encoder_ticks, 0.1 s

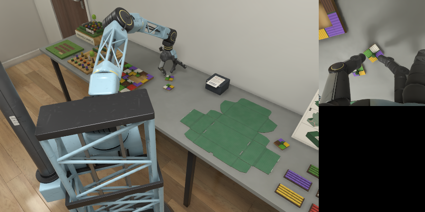R joints 12 71 -41 65 46 60 18, 782 -448 63, -1 1 -100, 29 -96 -1, 34, tips 0 -30 176, 30 123 158, 0 27 178, -30 124 157. Torso joints 578. Base. Camera -589 -61 999, 73 -17 -66, -24 -97 -2
2185,2855,1586,2789,2569,2728,2249,34,0,-30,176,30,123,158,0,27,178,-30,124,157,578,0,0,2048

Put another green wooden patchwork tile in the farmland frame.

2192,2858,1579,2787,2571,2729,2280,34,0,-30,176,30,125,157,0,27,178,-30,125,158,578,0,0,2048
